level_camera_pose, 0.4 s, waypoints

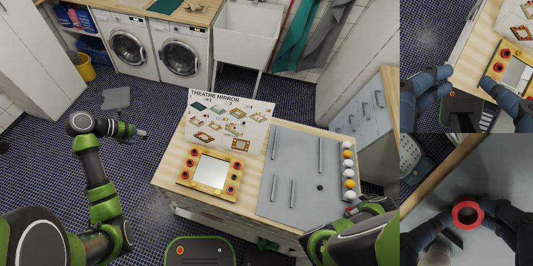R 691 941 181, -1 100 -1, -82 -2 -57, 30, tips 0 -24 144, 12 22 146, -12 24 146. L -250 680 407, 19 94 28, 98 -21 5, 32, tips 0 25 146, 12 -24 147, -12 -24 146. Base. Head 0 57. Camera 967, 0 84 54, 100 0 0
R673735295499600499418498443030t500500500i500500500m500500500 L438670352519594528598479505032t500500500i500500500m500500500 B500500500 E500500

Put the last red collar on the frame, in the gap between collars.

R669727297499600499418498442015t500508498i500494498m500493498 L438670352519594529598479505032
